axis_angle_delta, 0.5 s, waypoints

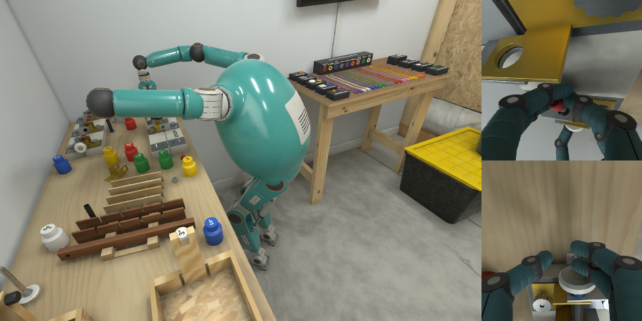R 617 -48 924, 0 0 -100, -70 -71 0, 20, tips 0 -19 146, 12 18 147, -12 18 147. L 506 48 915, 19 -66 -72, 89 43 -16, 0, tips 0 8 143, 12 4 141, -12 -18 149. Base. Camera -387 948 1443, 36 -73 -57, -92 -40 -7

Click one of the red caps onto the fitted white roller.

right position: 0.4 -1.1 2.9; rotation: -0.04 0.07 1.00 0.5; gripper: 2.3; thumb: 0.0 -0.2 0.0; index: 0.0 0.2 0.0; middle: 0.0 0.2 0.0
left position: 0.0 0.1 0.0; rotation: 0.24 0.28 0.93 0.1; gripper: 0.5; thumb: 0.0 0.4 0.0; index: 0.0 -0.4 0.1; middle: 0.0 -0.4 0.0
base: 0.0 0.0 0.0
